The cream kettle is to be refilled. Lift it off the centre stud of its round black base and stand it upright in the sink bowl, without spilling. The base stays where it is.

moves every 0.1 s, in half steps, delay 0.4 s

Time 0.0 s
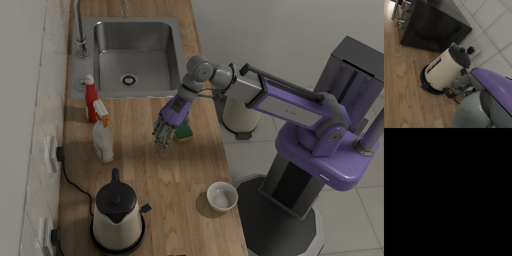C552 R515770453500600500440500420093t515490622i521603619m504605623r487605619l472601598e551731480

hold
R498500498496506500500t500504500i500497501m500496500r500496500l500498501
R492500495492516501500t500507500i500494502m500493500r500493500l500495503
R487500491488526501500t500510500i500491503m500490500r500490500l500493504
R483500488486532501500t500510500i500490503m500489500r500490500l500493503
R481500488484534501500t500511500i500490502m500489500r500490500l501493503
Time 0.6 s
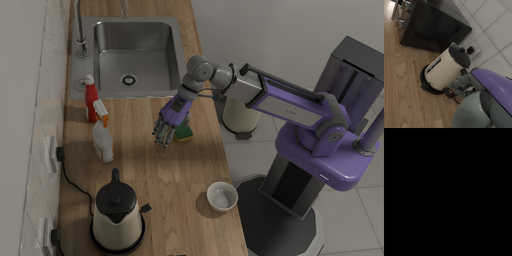C552 R515770453500600500440500420093t515490622i521603619m504605623r487605619l472601598e551731480

R483502488484534503500t500511500i500489501m500489500r500490500l501493503
R483502487482536502500t500510500i500490501m500494500r500490500l500494502
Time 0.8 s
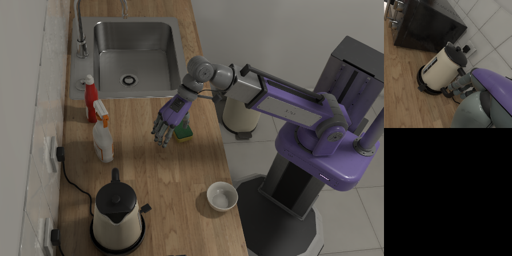C552 R513770452500600496434497425089t515496622i521599620m504600623r488600620l472598600e551732480

R483500487482536502500i500495500m500495500r500496500l500497501
R481500486484536503500t500499500m500499500r500497500l500496501
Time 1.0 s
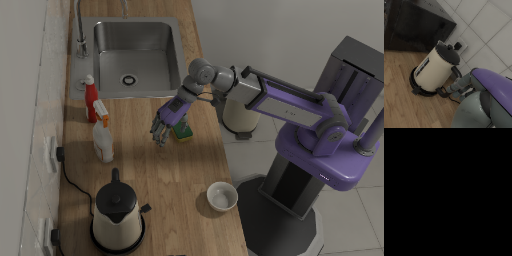C552 R511770450499600491425493434075t515502622i521592622m504593623r488593620l472593603e552733480

R481502486484534503500t501509499i500493500m500495499l500496501
R483504488484534503500t500497500i500499500m500498500l500501500
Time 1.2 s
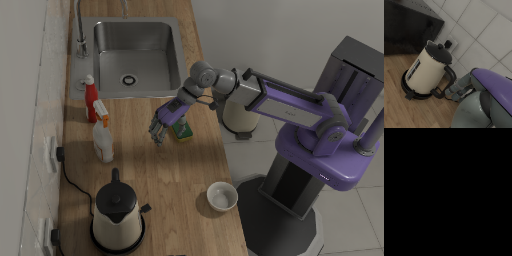C552 R509771449497599485418489444061t515509622i521585623m504586623r488587620l472589604e553735479

R483504488484536501500t500499500l501500500
R483502488484536501500t500504499i500499500m500498500l500499500
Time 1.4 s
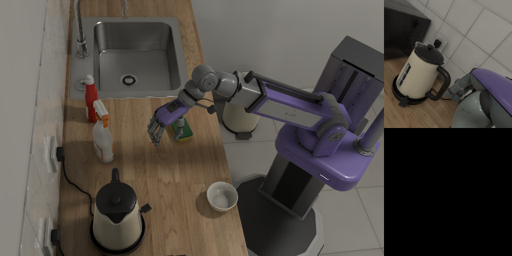C552 R507771447494598479411485457055t515513622i521582623m504584623r488583620l472587605e555737478

R483504488482536502500t500501500i500501500m500499500
R485506489482536502500m500501500
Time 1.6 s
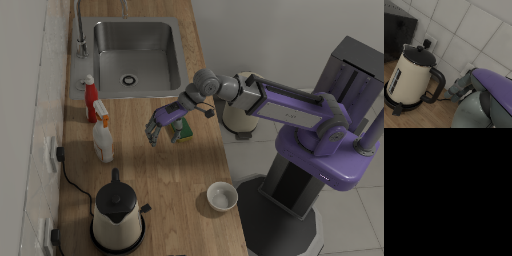C552 R505771446491596474406483469049t516516622i521579623m504582623r488582620l472584606e556738476

R485508489484536503500m500501500l501497501
R485508489484534503500
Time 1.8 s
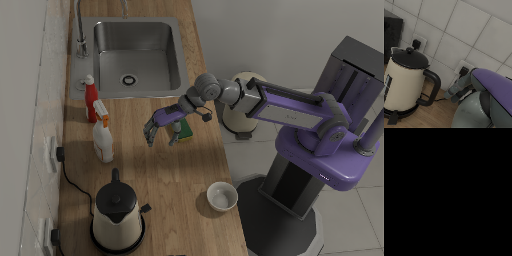C552 R503771444487594470403481483053t515513622i521580623m504581623r488582620l473585605e558740473

R485510491484536503500l500499500
R485512491484536501500l500502500
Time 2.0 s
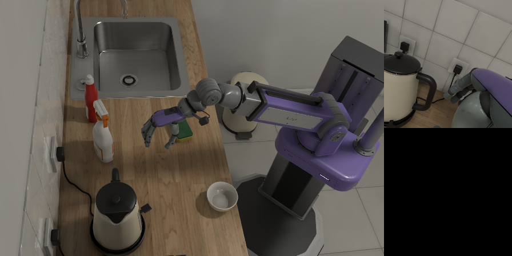C552 R501772443482592465402480497049t515516622i521580623m504580623r488582620l472583606e559742471

R485512491484536501500
R485512491484536501500l500501500
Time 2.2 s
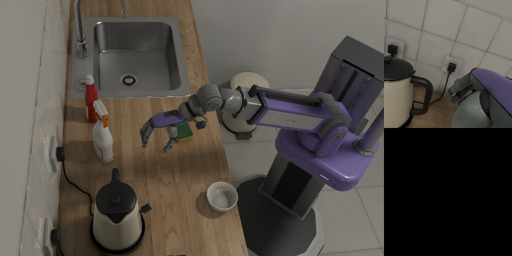C552 R499773441477590463403479511052t515514622i521581623m504581623r488582620l473582606e560744468

R485514493484534503500
R485516493484534503500
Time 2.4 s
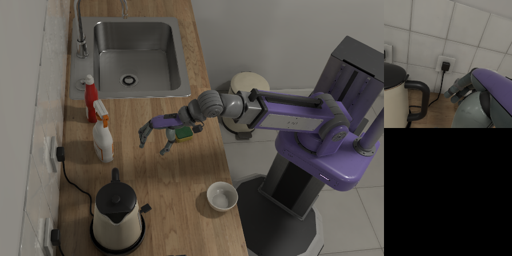C552 R497774440471587461405480525052t515514622i521581623m504581623r488582620l473581606e560746465

R487516493482536500500
R487516493482536500500
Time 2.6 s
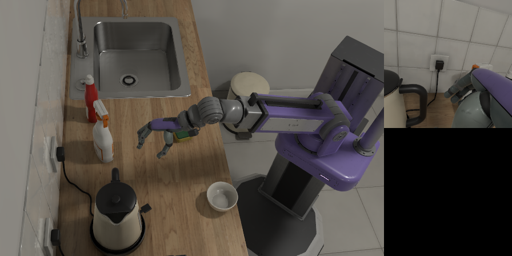C552 R495775439466585460409482538052t515514622i521581623m504581623r488582620l473583606e560747461

R486518495484536501500
R487518493484536501500
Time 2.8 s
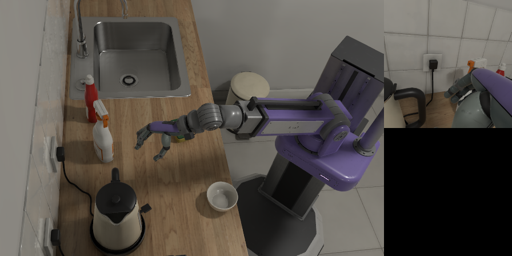C552 R493777439460582459415484550052t515514622i521581623m504581623r488582620l473583606e560749458

R485518493484536501500
R485516493484536503500
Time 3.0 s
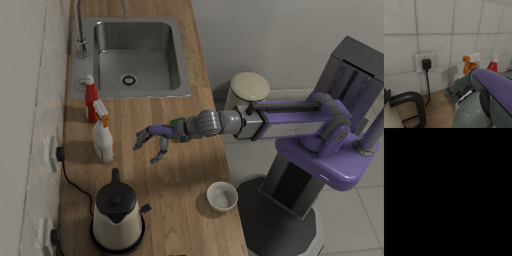C552 R491778438455579459423488562052t515514622i521581623m504581623r488582620l473583606e559751454

R485516493484536503500
R487518491482536500500
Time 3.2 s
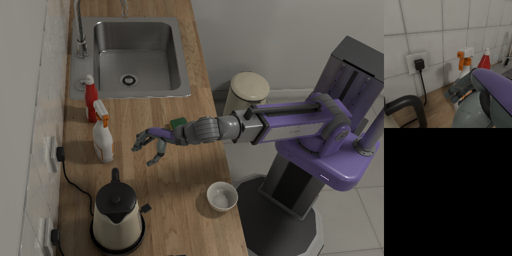C552 R490780437449577461431492572052t515514622i521581623m504581623r488582620l473583606e558753450

R487518491482534500500
R486514495486530501500
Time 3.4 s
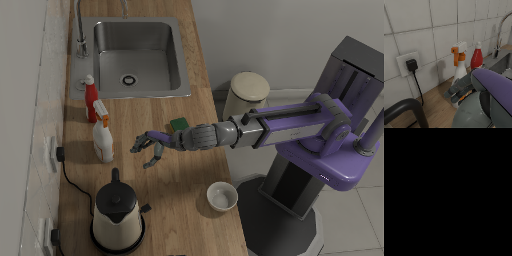C552 R488782436444574463441496581052t515514622i521581623m504581623r488582620l473583606e556755446

R490510495490524501500
R494506497494514499500
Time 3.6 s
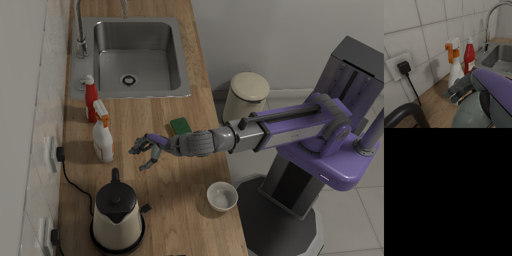C552 R486784436439571466453501588052t515514622i521581623m504581623r488582620l473583606e554756442

hold
hold
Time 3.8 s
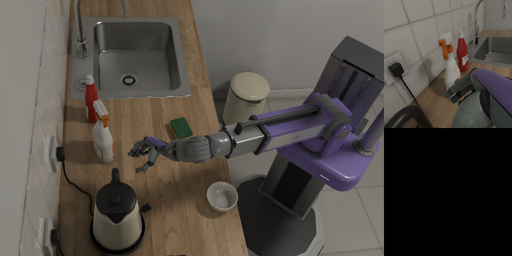C552 R484786435434569470464507593052t515514622i521581623m504581623r488582620l473583606e552757438

hold
hold
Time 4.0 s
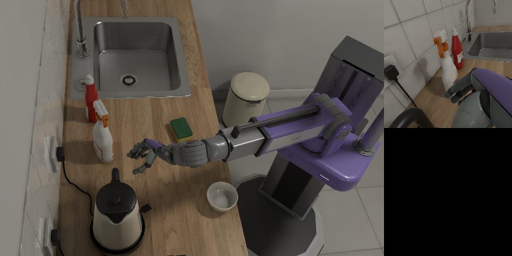C552 R483787434432568473471510595052t515514622i521581623m504581623r488582620l473583606e549758435

hold
R502496502
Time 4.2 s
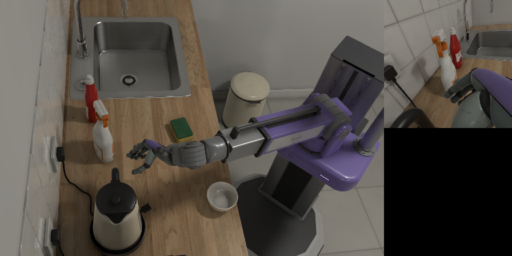C552 R483787434432568473472510596052t515514622i521581623m504581623r488582620l473583606e549758434

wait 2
R496502500i500501500
R479520490t500504500i500498500m500496500r500496500l500497501
R458540480t500505500i500496500m500495500r500495500l500495501
